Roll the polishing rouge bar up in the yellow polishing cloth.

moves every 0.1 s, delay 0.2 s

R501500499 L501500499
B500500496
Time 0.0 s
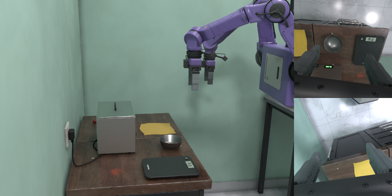C515 R588592695500600500501500400094e645485660 L551576591500600500501500400094e626492563

B500500486
B500500470
R502500502 L501500502 B500500455
B500500443
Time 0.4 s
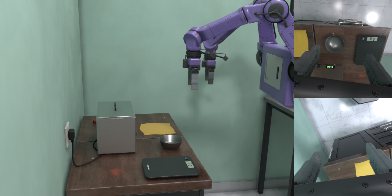C515 R590592697500600500499500400094e646485661 L551576593500600500499500400094e625492564

B500500435
L502499501 B500500428
B500500424
R502500499 B500500424
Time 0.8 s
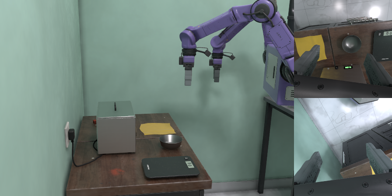C515 R605592712500600500482500402094e653485666 L548576617500600500482500402094e618492573

B500500427
B500500433
B500500442
R500499498 B500500454
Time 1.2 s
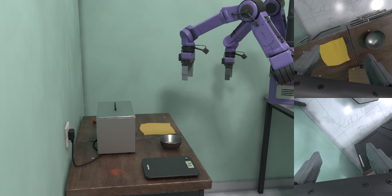C515 R628592726500600500461500408094e664485671 L552576646500600500461500408094e610492588

B500500468
L499501498 B500500482
R497500499 B501500496
L498501498 B502500508
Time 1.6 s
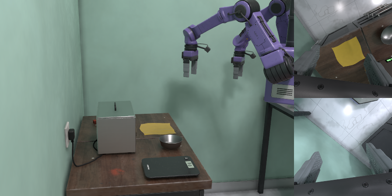C515 R642592732500600500450500413094e672485674 L557575661500600500450500413094e606493599

B505500517
B508500526
B510500534
R498500500 B513500542
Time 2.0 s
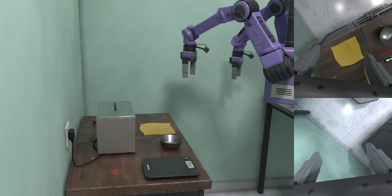C515 R637592731500600500452500412094e670485674 L554576658500600500452500412094e605493599

R498500500 B515501550
L499500499 B518501557
R499500499 B519501563
B521501567
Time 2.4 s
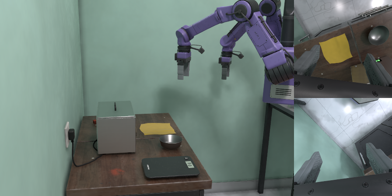C515 R618592727500600500464500407094e659485674 L545576644500600500464500407094e603492592

R499500499 B523501573
L500500499 B525502578
B525502582
B526502584
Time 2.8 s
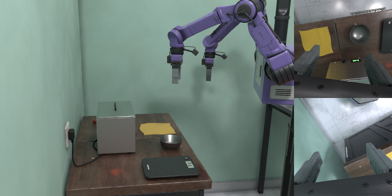C515 R589592716500600500483500401094e641485673 L534576620500600500483500401094e602492581

B527502585
B527502586
B526502586
B526502585
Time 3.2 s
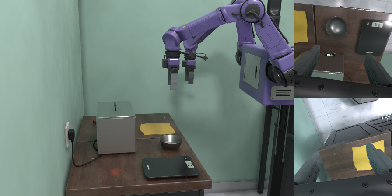C515 R557592694500600500508500400094e618485665 L528576587500600500508500400094e603492567

B526502584
B526502580
B524502577
B522502572
